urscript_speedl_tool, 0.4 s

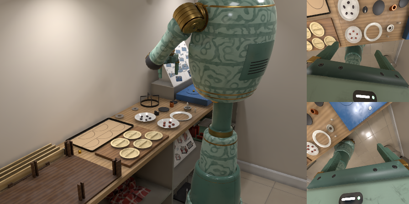R 432 537 2040, 0 100 0, 81 0 59, 110. L 90 534 1795, 0 100 0, 81 0 59, 110. Base. Camera 1706, 0 37 93, 100 0 0

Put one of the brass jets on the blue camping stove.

speedl(in_tool([0.001, -0.002, 0.110, 0.00, 0.00, 0.00]), a=5) # right
rq_move(0) # right
speedl(in_tool([0.001, -0.001, 0.108, 0.00, 0.00, 0.00]), a=5) # left
rq_move(0) # left
set_base([0.000, 0.000, 0.000])
